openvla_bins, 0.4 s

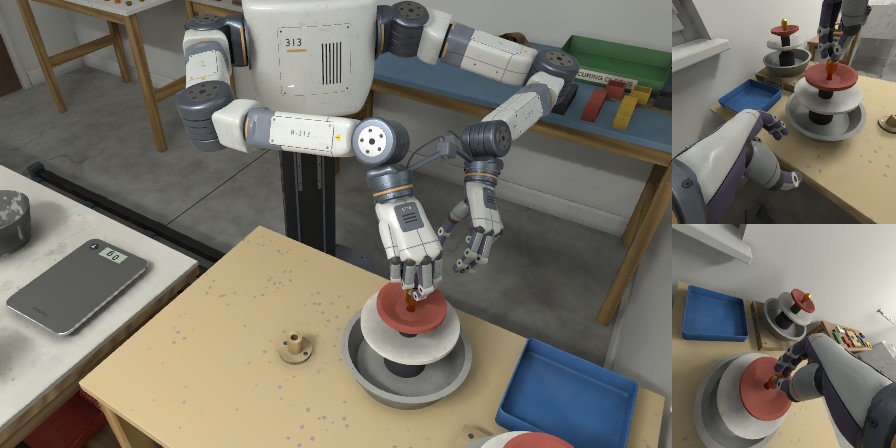R 124 92 801, 4 81 59, 36 54 -76, 5, tips 14 38 124, 24 58 126, 6 58 126, -10 40 66, -21 39 60. L 215 54 982, -47 78 42, -35 -60 72, 60, tips 15 -9 125, 24 -84 125, 6 -84 125, -10 -40 66, -22 -39 60. Base. Camera 782, 0 -77 -63

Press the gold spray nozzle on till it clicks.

128 136 134 128 128 128 24 129 127 128 128 128 128 128 128 128 128 128 128 128 128 128 128 128 128 128 128 128 159 128 128 128 128 128 128 128 128 128 128 128 128 128 128 128 128 128 128
